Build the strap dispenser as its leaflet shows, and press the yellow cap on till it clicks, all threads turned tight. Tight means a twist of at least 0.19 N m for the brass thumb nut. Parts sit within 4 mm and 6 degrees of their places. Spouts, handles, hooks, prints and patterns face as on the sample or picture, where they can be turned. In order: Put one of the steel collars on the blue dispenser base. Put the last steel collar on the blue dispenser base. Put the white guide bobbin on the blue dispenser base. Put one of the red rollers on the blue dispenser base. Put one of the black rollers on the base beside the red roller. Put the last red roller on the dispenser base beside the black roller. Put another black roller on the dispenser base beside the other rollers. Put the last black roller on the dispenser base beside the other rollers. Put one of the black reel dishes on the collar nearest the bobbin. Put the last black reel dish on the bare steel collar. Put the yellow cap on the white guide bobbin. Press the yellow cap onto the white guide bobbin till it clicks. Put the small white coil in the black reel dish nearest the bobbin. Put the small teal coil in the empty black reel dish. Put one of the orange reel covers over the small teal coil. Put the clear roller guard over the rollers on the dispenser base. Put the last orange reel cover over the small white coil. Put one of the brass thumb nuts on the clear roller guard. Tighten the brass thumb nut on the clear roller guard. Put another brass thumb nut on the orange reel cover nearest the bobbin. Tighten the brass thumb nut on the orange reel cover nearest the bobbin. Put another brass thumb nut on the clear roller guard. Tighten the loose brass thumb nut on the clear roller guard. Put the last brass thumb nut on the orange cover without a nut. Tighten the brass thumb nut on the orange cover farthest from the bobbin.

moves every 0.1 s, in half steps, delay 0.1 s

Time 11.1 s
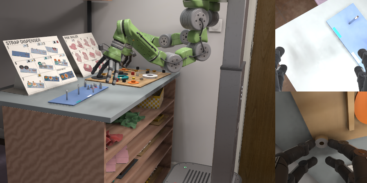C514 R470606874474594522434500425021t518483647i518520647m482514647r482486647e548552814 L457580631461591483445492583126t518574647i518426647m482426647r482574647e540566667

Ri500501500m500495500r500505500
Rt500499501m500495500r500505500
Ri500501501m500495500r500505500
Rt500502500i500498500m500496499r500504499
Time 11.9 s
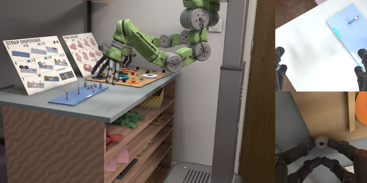C514 R470606874474594522434500425017t518485646i518518645m482505646r482495646e548552814 L457580631461591483445492583126t518574647i518426647m482426647r482574647e540566667

Rt500508497i500487496m500488494r500512494
Rt500506498i500491498m500491496r500509496
hold
hold
R501484497t500509497i500487496m500487494r500513494
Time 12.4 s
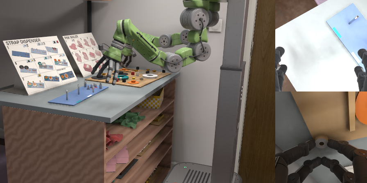C514 R470606874474594522434500425018t518484646i518518646m482506646r482494646e548552814 L457580631461591483445492583126t518574647i518426647m482426647r482574647e540566667

R499468491500496500500t500506497i500490497m500491496r500509496
R498450471501488502500
R497444447500480500500
R495454429500472500500t500508497i500489496m500489495r500511495
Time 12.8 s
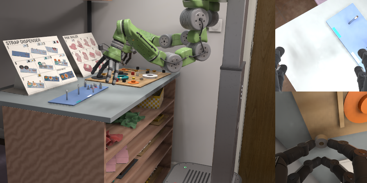C514 R469597868472594520441500419018t518484646i518518646m482506646r482494646e549552811 L457580631461591483445492583126t518574647i518426647m482426647r482574647e540566667

R492468420500468500500t500509497i500487496m500487494r500513494
R491478415500466500500t500511496i500485494m500485492r500515492
R491478415500466500500t500512495i500483493m500483491r500517491
R493480419499468498500t500514495i500480492m500481490r500519490
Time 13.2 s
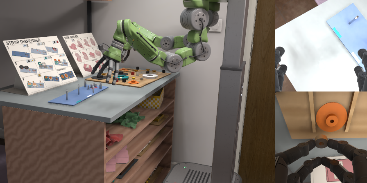C514 R467592850468594513462500407017t518484646i518518646m482505646r482495646e551555804 L457580631461591483445492583126t518574647i518426647m482426647r482574647e540566667

R494480423499470498500t500515494i500479491m500479488r500521488
R494482435498474501500
R496486448498480501500t500512495i500482493m500482491r500518491
R499490465499486498500t500511495i500484494m500484492r500516492
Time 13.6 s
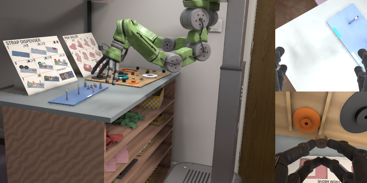C514 R465588835466594507481500402017t518485646i518518646m482505646r482495646e551556799 L457580630461591483445492583126t518574647i518426647m482426647r482574647e540566667

R499494477499490498500t500506498i500491497m500491496r500509496
R501496490
R502498496498498501500
hold
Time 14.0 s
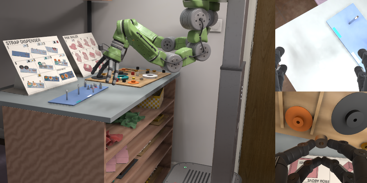C514 R464587832466594505486500401018t518484647i518518646m482506646r482494646e551556798 L457580631461591483445492583126t518574647i518426647m482426647r482574647e540566667

hold
hold
B500504501
B501510503
B501518506
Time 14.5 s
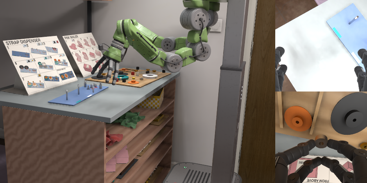C514 R464588831466594504486499401018t518484647i518518646m482506646r482494646e550556796 L457580630461591483444492583126t518574647i518426647m482426647r482574647e540566665

B502526509
B502533511
B502539512
B502544514
